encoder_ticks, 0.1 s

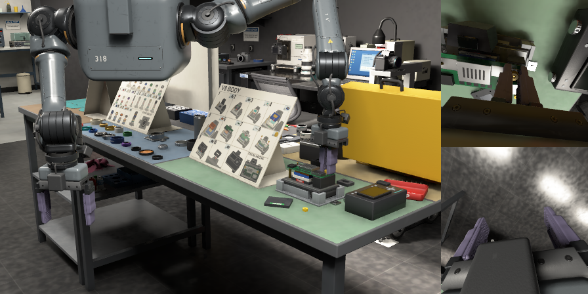R joints 25 -9 -30 83 15 -110 17, 511 -10 957, 0 0 -100, 0 -100 0, 94. L joints 32 121 -88 121 -34 1 47, 120 586 968, 0 0 -100, 69 72 0, 13. Torso joints 681. Base. Camera 1501 492 1393, -96 -15 -26, -15 99 -2
2333,1946,1707,2997,2220,796,2236,94,2417,3424,1043,3422,1662,2055,2583,13,681,0,0,2048

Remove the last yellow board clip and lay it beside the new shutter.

2332,1947,1707,2997,2220,796,2236,94,2427,3435,1016,3412,1700,2091,2561,0,681,0,0,2048
